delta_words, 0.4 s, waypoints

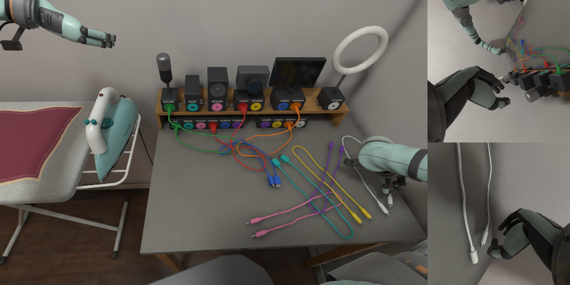R 564 565 263, 28 81 -52, 88 -1 47, 13, tips 14 22 91, 14 57 92, 5 37 62. L -238 226 464, 45 53 72, -85 0 53, 20, tips 13 -23 105, 18 -55 105, 4 -56 105. Base. Head -19 46. Camera 607, 3 79 61, 100 -3 0

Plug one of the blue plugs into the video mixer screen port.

R left 56 up 22 away 11 tipaway 1 cw 7 close 4t500503499i500497499m500500499 L near 1 open 1t500500500i500500500 B500500500
